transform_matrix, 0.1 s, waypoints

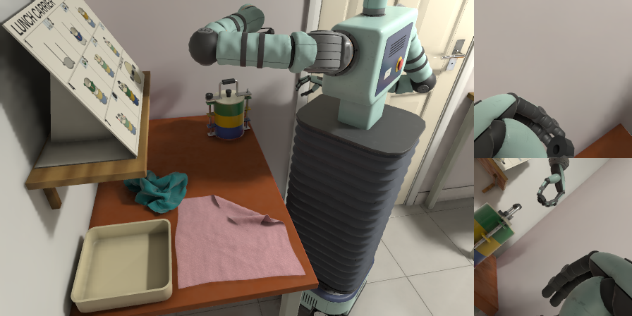R 302 -174 120, 59 41 -70, 58 39 72, 22, tips 13 22 105, 18 56 106, 4 56 105. L 430 78 296, 0 0 -100, -86 51 0, 20, tips 14 -23 104, 19 -55 105, 3 -56 105. Base. Camera -336 1055 753, 51 -63 -59, -77 -63 1
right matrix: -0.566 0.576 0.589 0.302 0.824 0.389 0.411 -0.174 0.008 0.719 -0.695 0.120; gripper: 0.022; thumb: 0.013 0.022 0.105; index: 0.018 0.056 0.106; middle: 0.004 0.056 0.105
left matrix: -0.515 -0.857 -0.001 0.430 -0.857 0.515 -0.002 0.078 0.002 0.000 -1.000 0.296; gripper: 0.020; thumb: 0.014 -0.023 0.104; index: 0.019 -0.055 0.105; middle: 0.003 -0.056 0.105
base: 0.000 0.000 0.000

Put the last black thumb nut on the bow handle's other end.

right matrix: -0.566 0.574 0.592 0.302 0.824 0.390 0.410 -0.173 0.004 0.720 -0.694 0.120; thumb: 0.012 0.022 0.105; index: 0.017 0.056 0.105
left matrix: -0.477 -0.879 -0.002 0.410 -0.879 0.477 -0.002 0.076 0.003 0.001 -1.000 0.256; gripper: 0.006; thumb: 0.016 -0.039 0.099; index: 0.018 -0.044 0.102; middle: 0.004 -0.050 0.103
